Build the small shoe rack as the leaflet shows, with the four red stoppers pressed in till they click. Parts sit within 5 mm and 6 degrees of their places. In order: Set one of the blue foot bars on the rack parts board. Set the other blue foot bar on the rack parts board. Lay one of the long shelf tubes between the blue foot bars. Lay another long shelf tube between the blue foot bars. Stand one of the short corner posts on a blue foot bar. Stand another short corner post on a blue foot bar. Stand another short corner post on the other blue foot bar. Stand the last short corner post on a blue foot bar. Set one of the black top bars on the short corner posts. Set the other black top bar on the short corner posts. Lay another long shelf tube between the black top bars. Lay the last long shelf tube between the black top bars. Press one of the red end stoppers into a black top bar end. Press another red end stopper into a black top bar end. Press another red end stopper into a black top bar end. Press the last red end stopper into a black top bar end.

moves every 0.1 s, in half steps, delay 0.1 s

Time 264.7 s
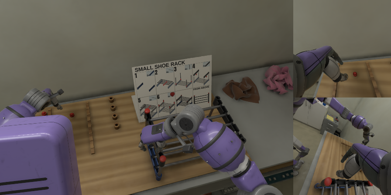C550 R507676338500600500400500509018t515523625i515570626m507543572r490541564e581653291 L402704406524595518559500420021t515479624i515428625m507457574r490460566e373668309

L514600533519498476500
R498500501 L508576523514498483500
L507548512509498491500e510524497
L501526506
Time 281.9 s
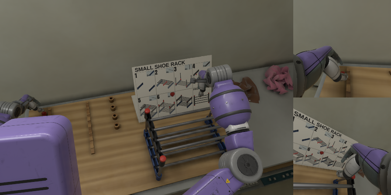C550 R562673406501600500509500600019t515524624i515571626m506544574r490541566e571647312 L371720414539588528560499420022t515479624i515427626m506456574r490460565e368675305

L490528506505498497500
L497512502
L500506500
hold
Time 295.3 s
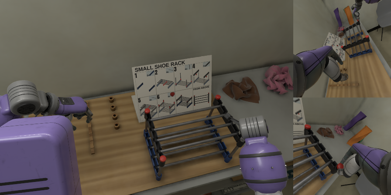C550 R602683356502600501579498562009t515530624i515562626m507545563r490543556e584663269 L448655350500600500418500442022t515479624i515427626m506457574r490459566e370644308

R501508502
R500510500
R500512500
R500510500
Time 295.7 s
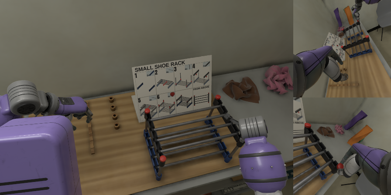C550 R602685356501600500579499562009t515530624i515562626m507545563r490543556e584663269 L448655350500600500418500442022t515479624i515427626m506457574r490459566e370644308

R500510500
R500510500
R500512500
R502514499
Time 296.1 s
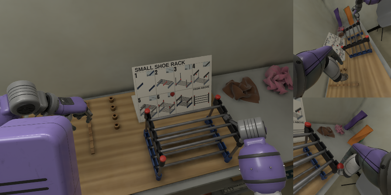C550 R602686356502600500579498562009t515530624i515562626m507545563r490543556e584663269 L448655350500600500418500442022t515479624i515427626m506457574r490459566e370644308

hold
R502512499
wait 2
R500506500t501507498i501493498
R500502500t501500500i500499500
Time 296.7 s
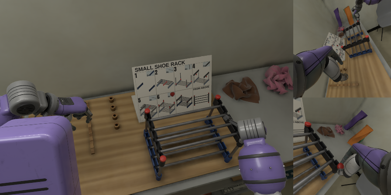C550 R602686356502600501579498562009t515530624i515562626m507545563r490543556e584663269 L448655350500600500418500442022t515479624i515427626m506457574r490459566e370644308

R502500499t500499500i500501500
R502500499t500499500i500502500 L500500500
R497494499499498498500t500498500i500502500
R494484501499494498500t500498500i500502500
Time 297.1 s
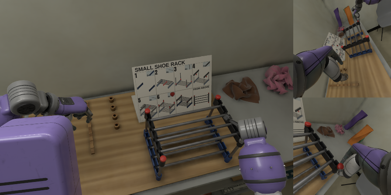C550 R603686356502600500579499562012t515528624i515565626m507545563r490543556e584663269 L448655350500600500418500442022t515479624i515427626m506457574r490459566e370644308

R480466502500484500500t500492500i500509499m500498503r500499504
R467450502501472502500t500489500i500512499m500500504r500499505
R450438505501458502500t501492500i500510500m500498507r500499505
R439432506498446501500m500499507r500499505e499500519
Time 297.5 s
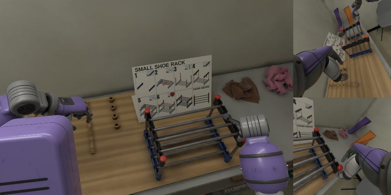C550 R597678356502600500568499573026t515519624i515575625m507544567r490542560e584662269 L448655350500600500418500442022t515479624i515427626m506457574r490459566e370644308

R431430508498440501500m500500506r500499505
R430430507499440503500
R437438505499446503500
R443444504499450503500
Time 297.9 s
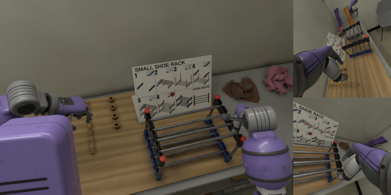C550 R583663357501600500532499595029t515517624i515578625m507544574r490540565e584661274 L448655350500600500418500442022t515479624i515427626m506457574r490459566e370644308

R461460503498464501500
R474474503500478500500
R488488502501488502500
hold
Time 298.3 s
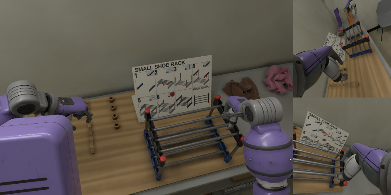C550 R575656358501600500509500600029t515517624i515578625m507544574r490540566e584658280 L448655350500600500418500442022t515479624i515427626m506457574r490459566e370644308

hold
hold
hold
hold
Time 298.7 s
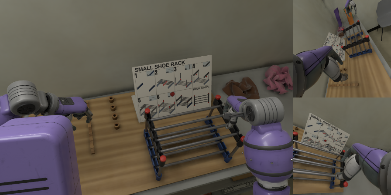C550 R575656358500600501508499600029t515517624i515578625m507544574r490540566e584658280 L448655350500600500418500442022t515479624i515427626m506457574r490459566e370644308

hold
hold
hold
hold
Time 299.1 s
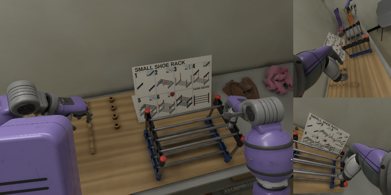C550 R575656358500600501508499600029t515517624i515578625m507544574r490540566e584658280 L448655350500600500418500442022t515479624i515427626m506457574r490459566e370644308

done
